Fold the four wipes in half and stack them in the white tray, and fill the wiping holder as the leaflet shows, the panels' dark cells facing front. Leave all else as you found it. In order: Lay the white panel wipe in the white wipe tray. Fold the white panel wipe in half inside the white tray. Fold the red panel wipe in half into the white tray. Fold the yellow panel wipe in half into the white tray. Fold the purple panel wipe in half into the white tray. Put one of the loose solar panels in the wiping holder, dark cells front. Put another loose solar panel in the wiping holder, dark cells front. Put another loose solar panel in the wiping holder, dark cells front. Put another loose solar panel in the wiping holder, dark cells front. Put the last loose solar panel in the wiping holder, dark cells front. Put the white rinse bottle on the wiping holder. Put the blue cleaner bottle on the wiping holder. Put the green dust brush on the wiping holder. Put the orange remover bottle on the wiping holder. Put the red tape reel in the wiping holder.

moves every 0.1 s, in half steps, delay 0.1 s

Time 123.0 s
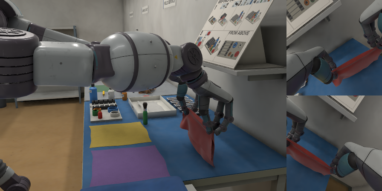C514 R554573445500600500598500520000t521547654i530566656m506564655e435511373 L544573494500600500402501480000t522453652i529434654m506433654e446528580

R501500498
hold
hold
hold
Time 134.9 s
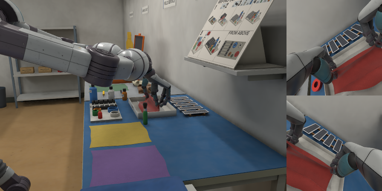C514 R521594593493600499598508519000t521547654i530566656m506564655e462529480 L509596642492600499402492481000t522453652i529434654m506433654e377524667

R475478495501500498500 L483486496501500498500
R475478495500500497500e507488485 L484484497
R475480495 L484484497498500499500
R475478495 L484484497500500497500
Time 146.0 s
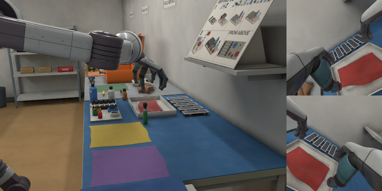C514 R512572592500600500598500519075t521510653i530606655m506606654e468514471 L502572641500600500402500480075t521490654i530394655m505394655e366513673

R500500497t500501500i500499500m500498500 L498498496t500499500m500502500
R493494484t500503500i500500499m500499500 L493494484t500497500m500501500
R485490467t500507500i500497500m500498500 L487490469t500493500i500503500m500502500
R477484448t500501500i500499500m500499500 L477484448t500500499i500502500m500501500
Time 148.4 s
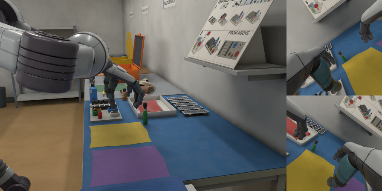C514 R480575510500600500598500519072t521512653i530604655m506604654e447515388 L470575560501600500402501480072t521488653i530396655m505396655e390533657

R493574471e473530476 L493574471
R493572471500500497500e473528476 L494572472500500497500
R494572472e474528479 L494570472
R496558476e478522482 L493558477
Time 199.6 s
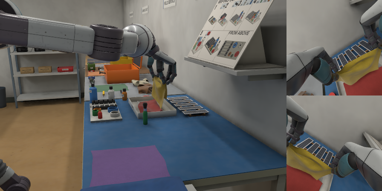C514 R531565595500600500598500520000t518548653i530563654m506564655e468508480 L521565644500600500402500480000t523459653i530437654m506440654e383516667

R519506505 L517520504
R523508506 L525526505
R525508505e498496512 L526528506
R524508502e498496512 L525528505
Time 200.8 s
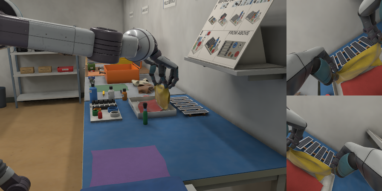C514 R532571596501600500598500520000t518548653i530563654m506564655e467511481 L522578645500600500402500480000t523459653i530437654m506440654e383521665

R478516495 L478514495
R478516495500500500500 L478514498501500498500
R480518496501500498500 L483516496
R484518497501500496500 L485516496500500497500
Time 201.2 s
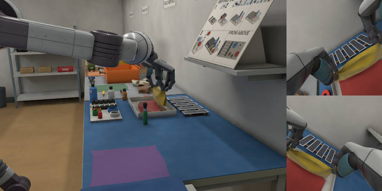C514 R528575595501600500598499519000t518548653i530563654m506564655e467514479 L518581644501600500402501480000t523459653i530437654m506440654e379522667

R485518496501500496500e500506487 L486516499501500496500
R485518496501500496500e500504487 L486518499501500496500
R487516497 L487514497501500496500
R488514498 L491510498
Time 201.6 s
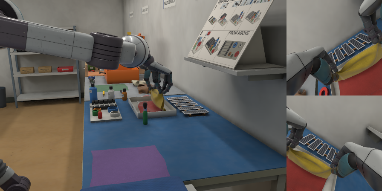C514 R525578594505600501598495519000t518548653i530563654m506564655e467515476 L515584643504600501402505480000t523459653i530437654m506440654e376522668

R496506499500500500500 L496506499
hold
hold
hold
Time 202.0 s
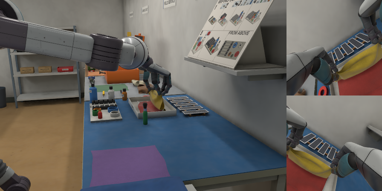C514 R524579594505600501598495519000t518548653i530563654m506564655e467516476 L515585643505600501402505480000t523459653i530437654m506440654e375523668

hold
hold
R496502499500500497500 L497502500500500497500
R491508498 L494506498
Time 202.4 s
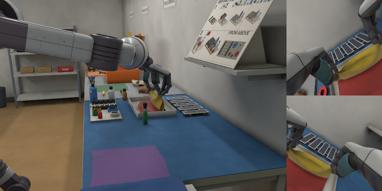C514 R524579594505600501598495519000t518548653i530563654m506564655e467516476 L515585643505600501402506480000t523459653i530437654m506440654e375523668

R484514497501500496500 L488510498500500497500
R483518496 L487510497501500496500
R481520495501500496500 L485514496501500496500
R481518495501500496500 L485514496501500496500
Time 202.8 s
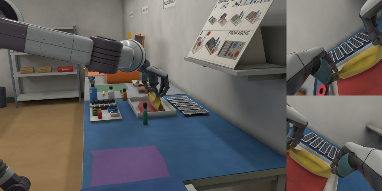C514 R521582594508600501598492519000t518548653i530562654m506564655e466518475 L512587643508600502402508480000t523459653i530437654m506440654e372523669

R480520496501500496500 L487514497501500496500
R481520498501500496500 L487512497501500496500
R481520498501500496500e499508492 L484514497501500496500
R480518496501500496500e499506492 L486512499501500496500
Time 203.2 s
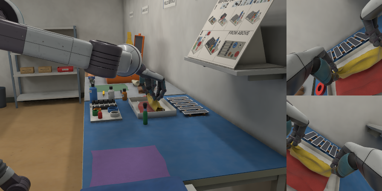C514 R517587593512599503597488519000t518548653i530562654m506564655e466521472 L509590642511599503403512480000t523459653i530437654m506440654e368524670

R481518495501500496500e498508493 L485514496501500496500
R480518496501500496500 L485514496499500494500
R481520495499500494500 L484514497499500494500
R478522495501500496500 L484516497501500496500
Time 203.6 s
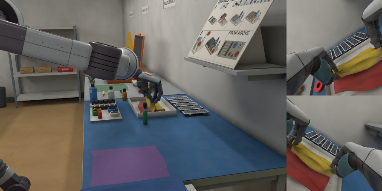C514 R513590592515599503597485519000t518548653i530562654m506564655e466523471 L507593641515599503403515480000t523459653i530437654m506440654e365524671

R480520496501500496500 L486514499502500494500
R481520495502500494500 L485514496502500494500
R480520496501500493500 L485514496499500494500
R478520495499500494500 L485514496499500494500
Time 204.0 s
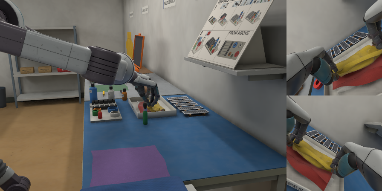C514 R509595591520598504596480519000t518548653i530562654m506564655e464527469 L503596641519598504404520480000t523459653i530437654m506440654e360525671

R480520496501500496500 L486514499502500494500
R480520496501500496500e498508496 L486514499502500494500
R484516497501500496500 L487512497
R488510498 L491508498500500497500
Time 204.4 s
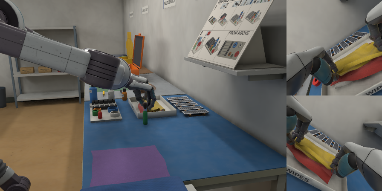C514 R505599590523597505595476519000t518548653i530562654m506564655e464530469 L501599640523597505405523481000t523459653i530437654m506440654e357526672

R494506498
hold
L500500500
hold
hold
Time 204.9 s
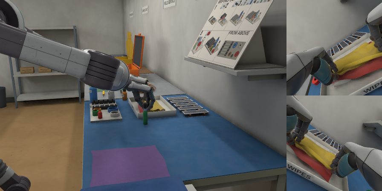C514 R504599590523597505595476519000t518548653i530562654m506564655e463530468 L500599640524597505405524481000t523459653i530437654m506440654e356527672

R497500500 L497500500e500492503
R496500499 L493500499
R491502498 L487500497
R490502497 L483502496
R490502497500500497500 L483502496
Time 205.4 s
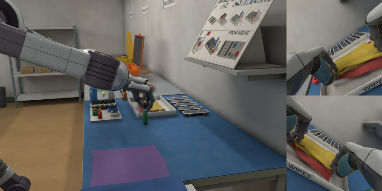C514 R503600590523597505595476519000t518548653i530562654m506564655e463531468 L498600640524597505405524481000t523459653i530437654m506440654e355525673

R490500497 L484500497
R491502498500500500500 L486502499
R494500498 L488500498
hold
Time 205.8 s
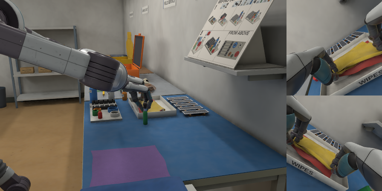C514 R501600589524597505595475519000t518548653i530562654m506564655e463531468 L495600639524597505405524481000t523459653i530437654m506440654e352524673

hold
hold
hold
R503494503 L503496500
R507488503 L506488502
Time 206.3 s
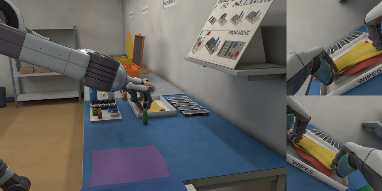C514 R501600589524597505595476519000t518548653i530562654m506564655e463531467 L495600639524597505405524481000t523459653i530437654m506440654e352524673

R512480502 L509478502
R513474503e507480501 L512474502
R515470504e509476502 L514472501
R516470505 L515472504
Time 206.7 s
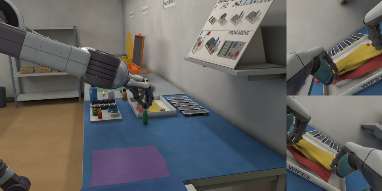C514 R503595590524597505595476519000t518548653i530562654m506564655e464529468 L497595640524597505405524481000t523459653i530437654m506440654e353523674

R519474505 L515474504
R522476505 L517474504
R523478503 L519478502
R525480505 L520482504
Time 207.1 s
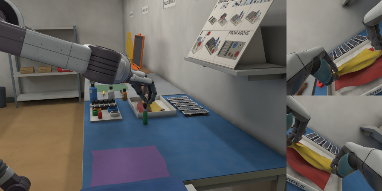C514 R508589591524597505595476519000t518548653i530562654m506564655e465525468 L500589640524597505405524481000t523459653i530437654m506440654e356522674

R526480506 L523482503
R526482506e503482505 L523480506
R526482506 L522482505
R526480506 L522480505
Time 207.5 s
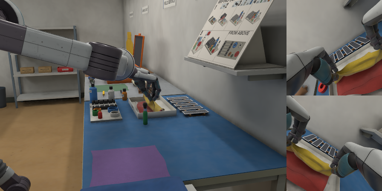C514 R513585592524597505595476519000t518548653i530562654m506564655e466522470 L505585641524597504405524481000t523459653i530437654m506440654e359522673

R527484504 L522484505
R530484504 L525484505
R529486505500500503500 L526488506502500501500
R531488507e502484510 L528486507500500503500
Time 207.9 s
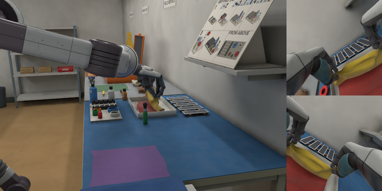C514 R519582593523597505595477519000t518548653i530562654m506564655e466520471 L510582642523597505405524481000t523459653i530437654m506440654e363523672

R531488507500500503500 L527488504
R531488507 L526490506500500503500e528494494
R531490507500498503500 L526492506500500503500
R532492505499500504500 L527490504499500504500
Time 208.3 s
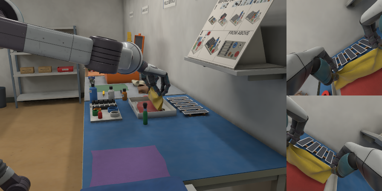C514 R526580595521598505596479519000t518548653i530562654m506564655e467518474 L516580644521598504404521481000t523459653i530437654m506440654e369522670

R533494506499500504500 L526494503499500504500
R532496505 L526496506499500504500
R526496506499500502500 L521498506
R519498505 L515498504
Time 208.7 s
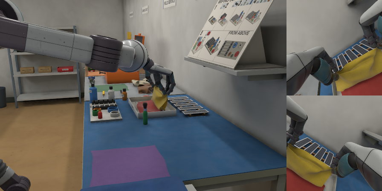C514 R532579596518598503596482519000t518548653i530562654m506564655e466517477 L521579644518598503403518481000t523459653i530437654m506440654e374523668

R509498502502500501500 L507498503
Re503494500 L502500501500500500500
hold
hold
